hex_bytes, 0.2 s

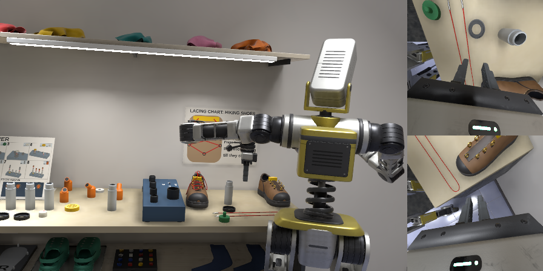R 556 361 1768, -42 91 7, 16 0 99, 13. L 211 398 1671, 0 100 0, 9 0 100, 32. Base. Camera 554, 1 13 99, 100 -6 0

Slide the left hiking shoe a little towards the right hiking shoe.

7F77FE7FF800800800E1C800800800800800800B5989280A94B
